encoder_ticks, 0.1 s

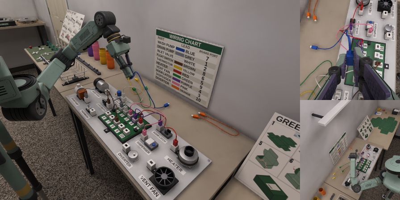R joints -52 94 50 109 61 92 12, 637 -119 1103, 9 -56 -82, -99 -16 0, 12. Torso joints 618. Base. Camera 216 -709 1450, 56 60 -57, 74 -67 3
1457,3121,2614,3293,2741,3096,2186,12,618,0,0,2048

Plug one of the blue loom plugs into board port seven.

1454,3118,2615,3297,2738,3093,2191,0,618,0,0,2048
